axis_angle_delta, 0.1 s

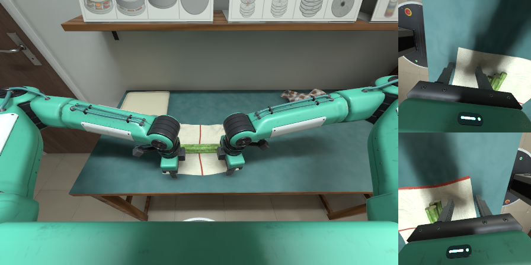R 380 -106 793, 1 0 -100, -99 -15 -1, 54. L 371 89 793, 1 -1 -100, 100 1 1, 55. Base. Head 0 50. Camera 131 0 1287, 64 0 -77, 0 -100 0

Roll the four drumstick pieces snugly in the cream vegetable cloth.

right position: 0.0 0.0 -0.2; rotation: -0.06 1.00 0.00 0.4; gripper: 5.4
left position: 0.1 0.0 -0.2; rotation: 0.02 1.00 -0.08 0.2; gripper: 5.5
base: 0.0 0.0 0.0
head: 0.0 -0.1
